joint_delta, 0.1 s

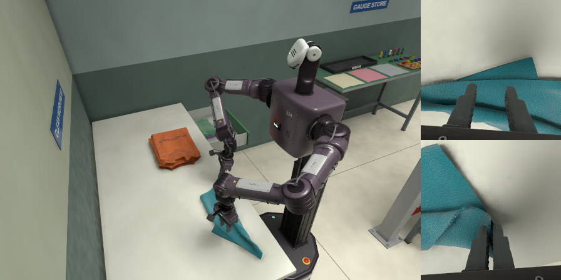R joints 84 52 -125 124 -50 -38 -15, 354 -190 877, 26 0 -97, -21 -98 -6, 5. L joints 80 31 -102 88 -71 -8 -19, 484 136 898, 0 0 -100, 25 -97 0, 33. Torso joints 826. Base. Camera 796 776 1921, -30 -74 -60, -92 39 -3

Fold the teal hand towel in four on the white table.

R500500500500500500501499 L480464511458502487579500
